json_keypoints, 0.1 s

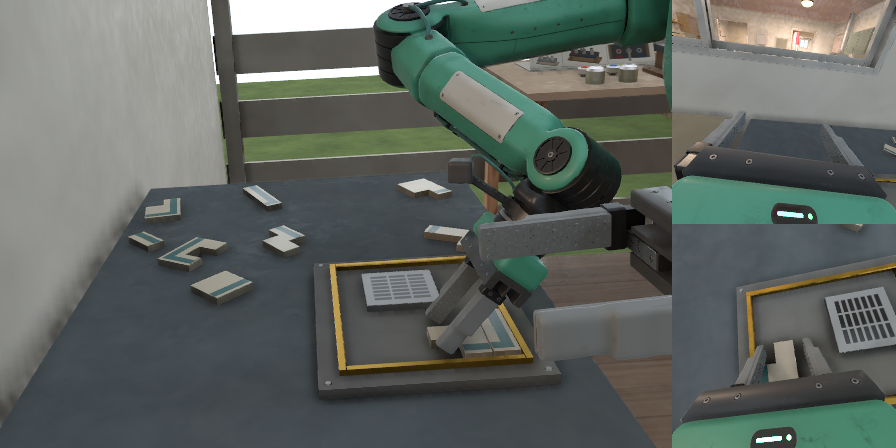R 460 126 32, 62 5 -79, 8 -100 0, 55. L 460 475 256, 100 4 -7, 4 -100 -7, 110. Base. Camera 539 797 414, 4 -93 -36, -100 -3 -5
{"right": {"points": [386.1, 119.3, 126.6, 457.1, 162.7, 32.5, 462.9, 88.4, 32.1]}, "left": {"points": [340.7, 470.0, 264.4, 462.7, 410.3, 251.2, 457.8, 539.9, 260.3]}, "base": [0.0, 0.0, 0.000]}

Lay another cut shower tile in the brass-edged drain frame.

{"right": {"points": [390.0, 118.0, 144.8, 461.3, 160.7, 50.6, 466.4, 86.3, 50.3]}, "left": {"points": [340.8, 470.0, 264.3, 462.8, 410.3, 251.2, 457.9, 539.9, 260.4]}, "base": [0.0, 0.2, 0.001]}
